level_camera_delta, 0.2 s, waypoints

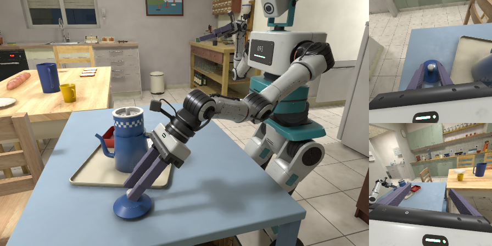R 130 52 1414, -81 19 -55, -48 31 82, 128. L -128 365 473, -63 73 -26, -38 0 92, 40. Camera 1254, 0 38 93, 100 0 0

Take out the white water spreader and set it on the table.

L499477502
